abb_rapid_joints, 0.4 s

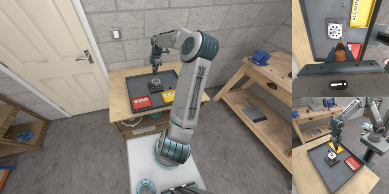R joints 31 37 37 83 -23 67 -92, 622 -74 261, 0 0 -100, -98 -18 0, 31. Torso joints 552. Base. Camera -4 135 756, 60 -13 -79, -21 -98 0
MoveAbsJ [31.3,37.1,36.9,83.4,-23.0,67.3,-91.5], vmax, fine, tool0;
g_MoveTo 30.9;
Set_torso [552.4];
Set_base [0.0,0.0,0.0];

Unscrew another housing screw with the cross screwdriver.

MoveAbsJ [35.6,38.7,44.1,83.0,-26.9,69.7,-119.1], vmax, fine, tool0;
g_MoveTo 0.1;
